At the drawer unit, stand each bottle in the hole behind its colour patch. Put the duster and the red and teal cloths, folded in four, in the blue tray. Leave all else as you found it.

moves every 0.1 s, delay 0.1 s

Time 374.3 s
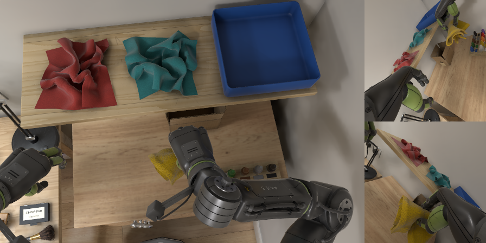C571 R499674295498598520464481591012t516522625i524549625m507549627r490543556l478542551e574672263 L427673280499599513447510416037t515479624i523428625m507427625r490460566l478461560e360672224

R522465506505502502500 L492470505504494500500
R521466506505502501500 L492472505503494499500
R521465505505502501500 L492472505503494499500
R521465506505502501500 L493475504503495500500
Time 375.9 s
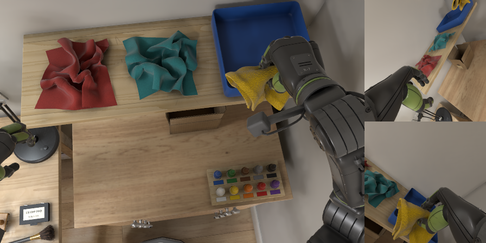C571 R540634325495594534483466593012t515522624i525550625m507550627r490543556l478542551e581658257 L421651285497598521462518409037t515479624i523428625m507427625r490460566l478461560e363659227

R506507536491503499500
R503511533491503499500
R502518525491502499500
R500523516491501499500
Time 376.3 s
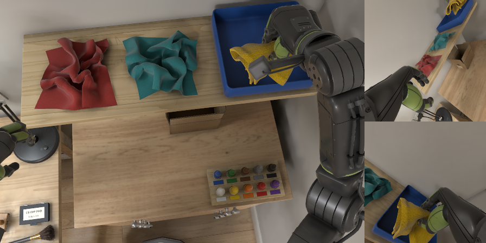C571 R542638340497598520487480597012t514522625i524549625m507550627r490543556l478542551e572653263 L421651286497598521462518409037t515479624i523428625m507427625r490460566l478461560e363659227

R500524508492500499500
R499520503494500499500
R499514501496500499500e499502501
R499509500497500499500
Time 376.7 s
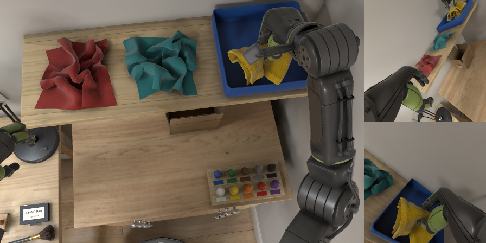C571 R543648344498600509487491599012t514522625i524549625m507549626r490543556l478542551e568655265 L421651285497598521462518409037t515479624i523428625m507427625r490460566l478461560e363659227

R499503499
hold
R499499498
hold
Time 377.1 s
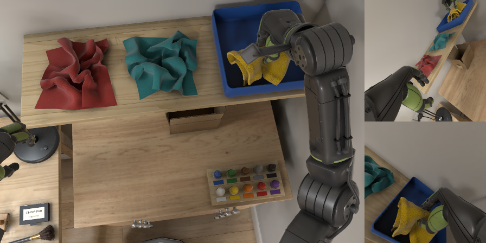C571 R543650344499600507487492599012t514521625i524549625m507549626r490543556l478542551e568655265 L421651285497598521462518409037t515479624i523428625m507427625r490460566l478461560e363659227

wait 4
R499498498
hold
hold
R499498498499500500500
hold
hold
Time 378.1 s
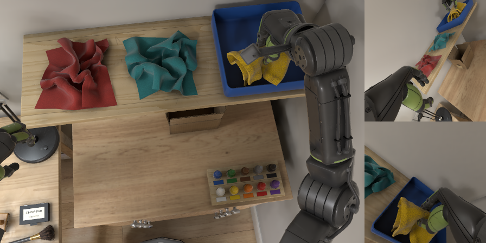C571 R543650344499600507487493599012t514521625i524549625m507549626r490543556l478542551e568655265 L421651285497598521462518409037t515479624i523428625m507427625r490460566l478461560e363659227

hold
R499499498
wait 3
R499499499
R499501500
R499502500
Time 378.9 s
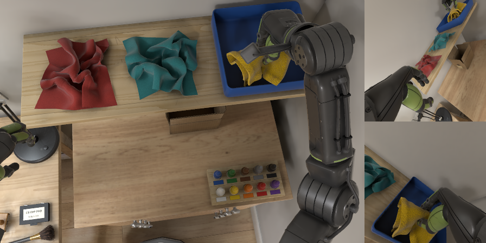C571 R543650344499600507487493599012t514521625i524549625m507549626r490543556l478542551e568655265 L421651285497598521462518409037t515479624i523428625m507427625r490460566l478461560e363659227

R499503501
R499503501
R499503501
R500503502
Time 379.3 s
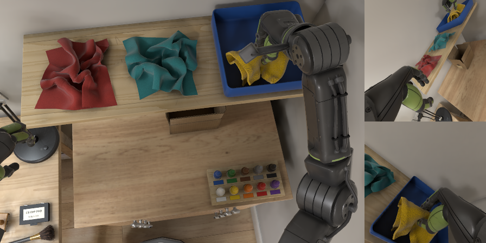C571 R542652345499600507487493599012t514521625i524549625m507549626r490543556l478542551e568656266 L421651285497598521462518409037t515479624i523428625m507427625r490460566l478461560e363659227

R500503502
R499504502
R499504501
R500503502
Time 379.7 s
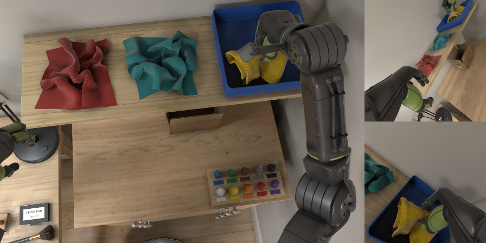C571 R543654347499600507487493599012t514521625i524549625m507549626r490543556l478542551e568656266 L421651285497598521462518409037t515479624i523428625m507427625r490460566l478461560e363659227

R500502502
R500502502
R500502502
R500502502
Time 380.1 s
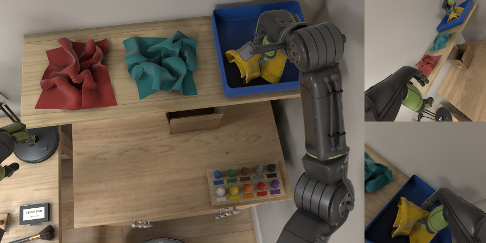C571 R543656348499600507487493599012t514521625i524549625m507549626r490543556l478542551e567657266 L421651285497598521462518409037t515479624i523428625m507427625r490460566l478461560e363659227

R500503503
R501503503500501500500
R501502503
R501502502
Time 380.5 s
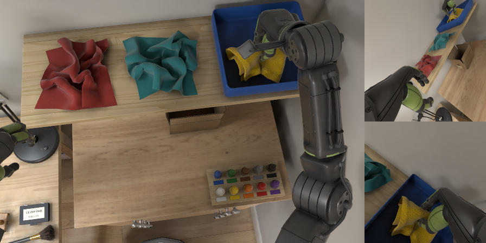C571 R543658350499600507487493599012t514521625i524549625m507549626r490543556l478542551e567658267 L421651285497598521462518409037t515479624i523428625m507427625r490460566l478461560e363659227

R501502502
R501502502
R500502503499500499500
R500503503
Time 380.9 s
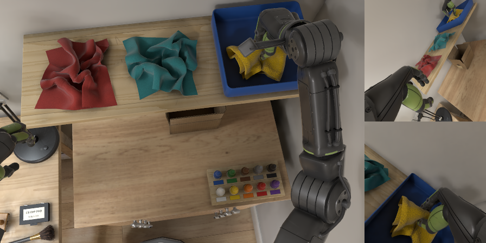C571 R544659352499600506487494599012t514521625i524549625m507549626r490543556l478542551e566658267 L421651285497598521462518409037t515479624i523428625m507427625r490460566l478461560e363659227

R500502503
R501502503
R500502502499500500500
R500502501
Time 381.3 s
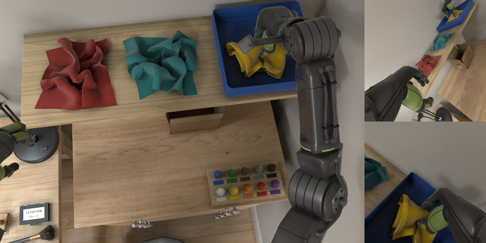C571 R545661354500600505487495599012t514521625i524549625m507549626r490543556l478542551e565657268 L421651285497598521462518409037t515479624i523428625m507427625r490460566l478461560e363659227

R500501500
R500500500
hold
L500499499
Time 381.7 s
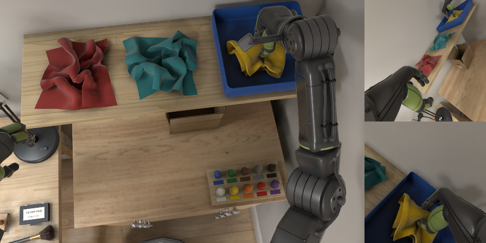C571 R545661355500600505487495599012t514521625i524549625m507549626r490543556l478542551e564657268 L421651285497598521462518409037t515479624i523428625m507427625r490460566l478461560e363659227

hold
Rt503534490i495486494m497485491
Rt502520496i499501500m499501497r500499502l501499503
Rt501496500i502524502m500521500r500499504
Rt501483500i502538501m500538499r500498509l500499505
Rt500479499i499533498m499533498l500499504
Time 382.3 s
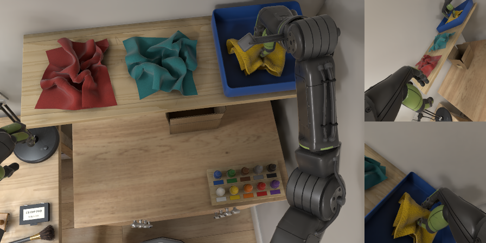C571 R545661355500600505487495599020t515523625i525557627m507558627r490542558l479541553e564657268 L421651285497598521462518409037t515479624i523428625m507427625r490460566l478461560e363659227

Rt500482499i497520497m499521498
Rt500489498i498506498m499506499r500500502l500500502
Rt500493499i500501500l500500502
Rt500497499m500498500
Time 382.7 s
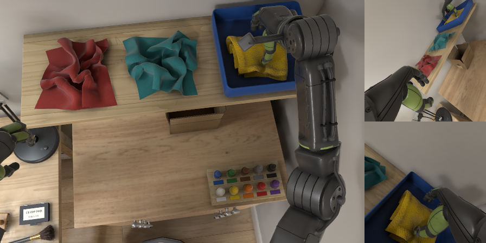C571 R545662355500600505487495599075t515501624i523590625m506591625r490541565l478540557e564657268 L421651285497598521462518409037t515479624i523428625m507427625r490460566l478461560e363659227

hold
Rt500502500l500499501
Rt500503501
Rt500505501
R499499498t500505501l501500500
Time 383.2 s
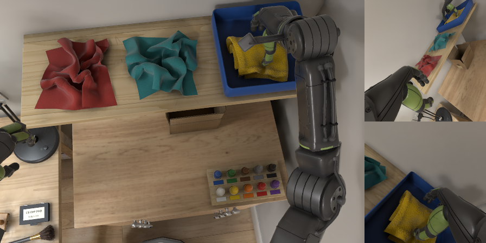C571 R545662355500600505487495599075t515499623i524590626m506589625r490541566l478539559e564657268 L421651285497598521462518409037t515479624i523428625m507427625r490460566l478461560e363659227

Rt500505501
R500500498
Rt500503500
R499500499
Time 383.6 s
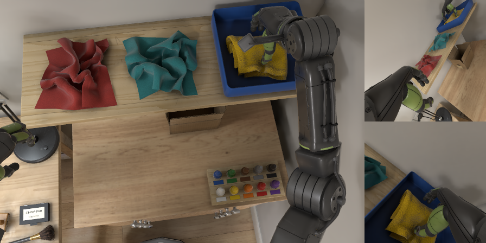C571 R545662355500600505487495599070t515504625i524590626m506589625r490541566l479539559e564657268 L421651285497598521462518409037t515479624i523428625m507427625r490460566l478461560e363659227

R499500499
hold
Rt500500501
Rt500500501
Rt500499500
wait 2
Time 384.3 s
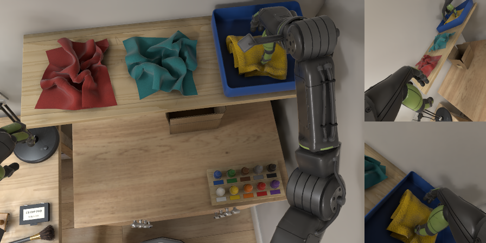C571 R545662355500600505487495599069t515505625i524590626m506589625r490541566l479539559e564657268 L421651285497598521462518409037t515479624i523428625m507427625r490460566l478461560e363659227

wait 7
R500495498t500499500
R500490497501500500500
R499484497502499501500t500499499
R499478496503499501500
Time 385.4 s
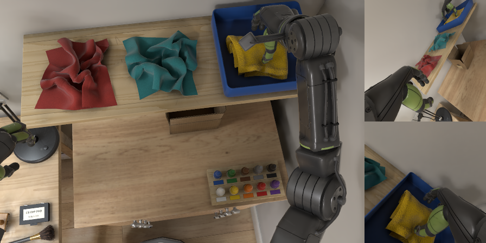C571 R545660355500600505487495599070t515504625i524590626m506589625r490541566l479539559e564657268 L421651285497598521462518409037t515479624i523428625m507427625r490460566l478461560e363659227

R499472494503500500500t501500500
R499467492504499500500t500500501
R498467487506498500500
R498472482507497500500
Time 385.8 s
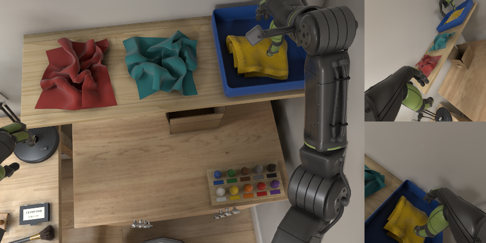C571 R545648353498599511486489598070t515504625i524590626m506589625r490541566l479539559e562651268 L421651285497598521462518409037t515479624i523428625m507427625r490460566l478461560e363659227

R499477482506497501500
R499482485505498501500
R499487489504499500500
R499492493502499500500
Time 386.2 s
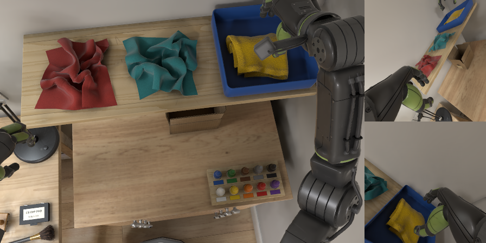C571 R544639347497598520483480596070t515504625i524590626m506589625r490541566l479539559e567651265 L421651285497598521462518409037t515479624i523428625m507427625r490460566l478461560e363659227

R499495496501499500500e502497498
hold
R499499498
hold
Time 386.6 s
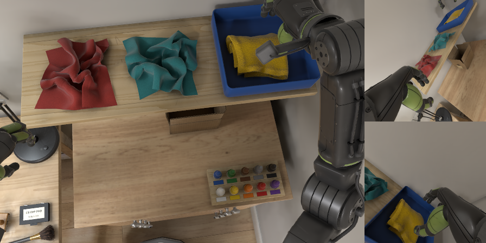C571 R544637346497598521482479596070t515504625i524590626m506589625r490541566l479539559e568650264 L421651285497598521462518409037t515479624i523428625m507427625r490460566l478461560e363659227

R499499499t500504500i500496500m500495501
R498501501499500500500t500509500
R497504502498501500500i500496500m500495500
R495508505497501500500t500502500i500495500m500496500
R495512508497502500500t500502500i500495500m500497500
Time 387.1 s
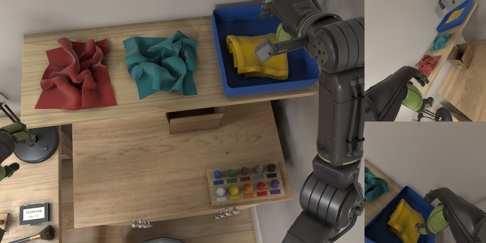C571 R544639346497598519482480596059t515511625i524586626m506584626r490541566l479539559e567650265 L421651285497598521462518409037t515479624i523428625m507427625r490460566l478461560e363659227

R493516510496502499500i500499500m500498500
R492519512494502499500t500512499i500496500m500494499r500500498l500500499
R492521513493502499500t500502500i500498500m500498500r500499500l500500501
R493522511494503500500t500497500i500499500m500501500l500500501
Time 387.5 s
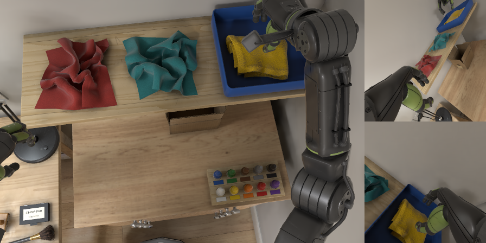C571 R541646351498599512485487598050t515515625i524582626m506580625r490541566l479539559e563651267 L421651285497598521462518409037t515479624i523428625m507427625r490460566l478461560e363659227

R495522506496502500500r500500501
R498522502
R500519499498500499500
R500515498
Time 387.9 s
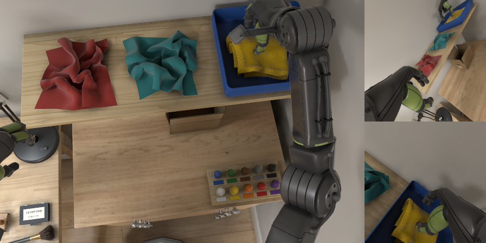C571 R539656355499600506487494599052t515513625i524580626m506581625r490540566l479539560e560654269 L421651285497598521462518409037t515479624i523428625m507427625r490460566l478461560e363659227

R499510498499500500500
R499506498
hold
hold
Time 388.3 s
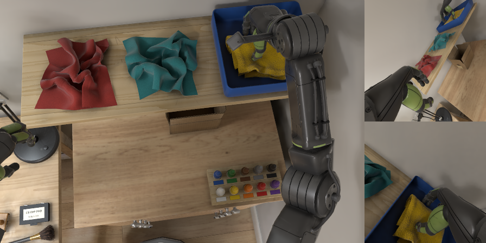C571 R539661355499600504487496599052t515513625i524580626m506581625r490540566l479539560e561657269 L421651285497598521462518409037t515479624i523428625m507427625r490460566l478461560e363659227

hold
R499500499497500500500t500506500i500495500m500495500
R499501499495500499500
R499501499494499499500i500495500m500495500
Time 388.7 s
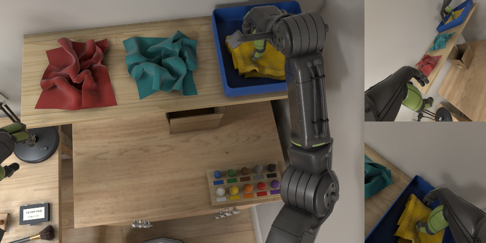C571 R539662354499600500487499599047t515515625i524578626m506578625r490540566l479539560e560656270 L421651285497598521462518409037t515479624i523428625m507427625r490460566l478461560e363659227

R500501499495499499500t500505500i500494500m500495500
Ri500494500m500495500
Rt500505500i500494500m500495500
Rt500506500i500494500m500495500
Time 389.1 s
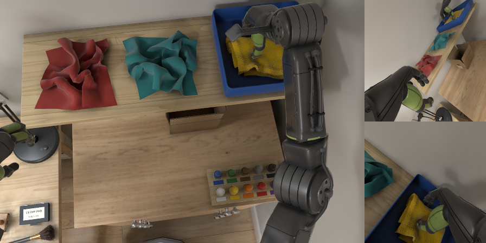C571 R539662354500600495486505599037t515519625i524571626m506572625r490540566l479539560e556653271 L421651285497598521462518409037t515479624i523428625m507427625r490460566l478461560e363659227

Ri500494500m500495500
Rt500507500i500494500m500495500
Rt500507499i500494500m500495500
Rt500508499i500493500m500495500
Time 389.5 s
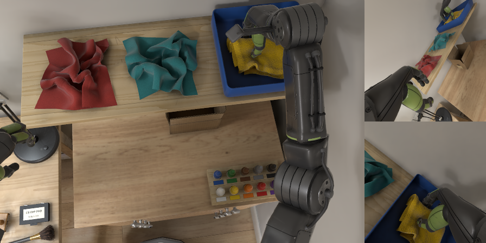C571 R539662354501600495486505599026t515524625i524564626m506566626r490540566l479539560e556653271 L421651285497598521462518409037t515479624i523428625m507427625r490460566l478461560e363659227

Rt500508499i500493499m500494499
Rt500503499i500492499m500494499
Ri499492499m500494499
Ri499492499m500494499
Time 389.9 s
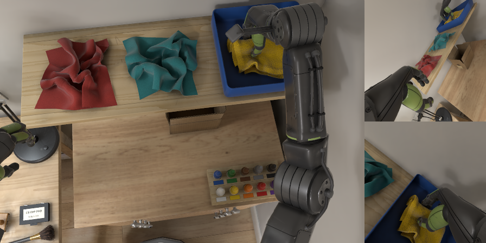C571 R539662354500600495486505599021t515524625i525558626m506561626r490540566l479539560e556653271 L421651285497598521462518409037t515479624i523428625m507427625r490460566l478461560e363659227

Ri499492499m500494500
Rt501504500i499497499m500494500
Rm500493499
Rm500492499
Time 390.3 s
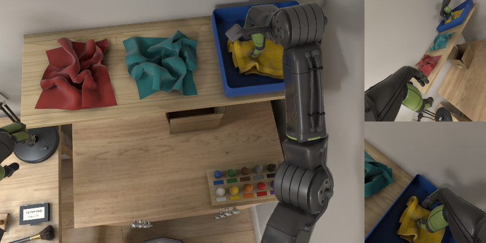C571 R539662354500600495486505599020t514521625i524555626m507557627r490540566l479539560e557653271 L421651285497598521462518409037t515479624i523428625m507427625r490460566l478461560e363659227

Rm500492498
Rt500509499i500497499m499496498
Rt500515497i499494498m499495496r500500499l500500499
Rt501520496i498492497m499492496r500500497l500500497
Rt501521495i498491497m499491496l501500497
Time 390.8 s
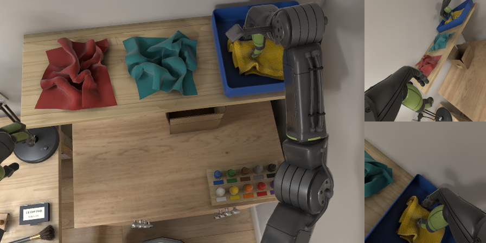C571 R539662354501600495486505599017t515523625i524555626m507555626r490540566l479539559e557653271 L421651285497598521462518409037t515479624i523428625m507427625r490460566l478461560e363659227

Rm499491496r500500497
Rr500500497l501501497
Rr500500497
R499497499501500500500r500500497l500500498
